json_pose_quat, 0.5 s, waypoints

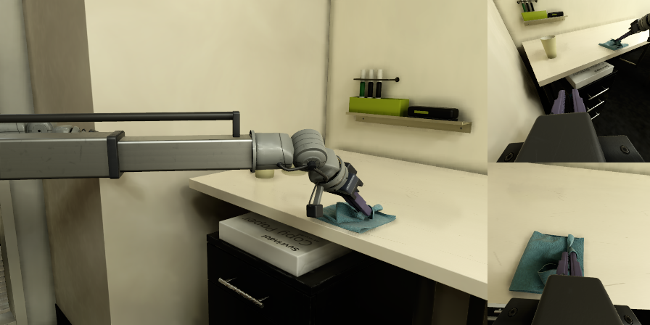R 900 -653 772, 77 -2 -64, -2 -100 0, 3. L 628 -125 828, 81 -41 -41, -45 -89 0, 14. Camera 149 -1140 1068, 63 74 -22, 76 -65 0
{"right": {"position": [0.900, -0.653, 0.772], "rotation": [0.004, 0.906, -0.010, 0.424], "gripper": 0.003}, "left": {"position": [0.628, -0.125, 0.828], "rotation": [0.128, 0.816, -0.194, 0.529], "gripper": 0.014}}

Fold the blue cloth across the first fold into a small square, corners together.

{"right": {"position": [0.902, -0.637, 0.784], "rotation": [0.007, 0.891, -0.009, 0.454], "gripper": 0.006}}
